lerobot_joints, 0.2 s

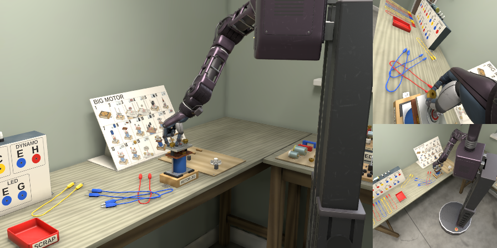R joints 62 58 -123 101 -9 -33 104, 407 -247 150, 0 0 -100, 98 21 0, 7, tips 13 25 104, 14 52 105, 5 36 56, -8 33 50, -18 33 46. Torso joints 925. Base. Camera 66 1108 599, 20 -94 -26, -98 -21 0
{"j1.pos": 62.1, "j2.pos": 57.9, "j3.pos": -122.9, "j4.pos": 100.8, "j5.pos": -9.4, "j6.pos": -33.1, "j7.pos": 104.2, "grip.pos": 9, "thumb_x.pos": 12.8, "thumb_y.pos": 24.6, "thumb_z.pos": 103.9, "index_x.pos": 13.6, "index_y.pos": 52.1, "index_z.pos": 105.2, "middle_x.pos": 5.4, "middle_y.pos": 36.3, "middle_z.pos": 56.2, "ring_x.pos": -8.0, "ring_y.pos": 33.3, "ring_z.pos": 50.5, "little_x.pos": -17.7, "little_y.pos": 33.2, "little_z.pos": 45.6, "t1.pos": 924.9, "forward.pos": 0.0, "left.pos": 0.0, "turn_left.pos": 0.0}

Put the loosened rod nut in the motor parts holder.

{"j1.pos": 64.5, "j2.pos": 58.7, "j3.pos": -123.3, "j4.pos": 91.4, "j5.pos": -21.5, "j6.pos": -3.4, "j7.pos": 91.7, "grip.pos": 0, "thumb_x.pos": 13.7, "thumb_y.pos": 35.7, "thumb_z.pos": 100.8, "index_x.pos": 14.7, "index_y.pos": 41.5, "index_z.pos": 101.6, "middle_x.pos": 5.4, "middle_y.pos": 36.3, "middle_z.pos": 54.2, "ring_x.pos": -8.0, "ring_y.pos": 33.3, "ring_z.pos": 48.5, "little_x.pos": -17.7, "little_y.pos": 34.2, "little_z.pos": 43.6, "t1.pos": 924.9, "forward.pos": 0.0, "left.pos": 0.0, "turn_left.pos": 0.0}
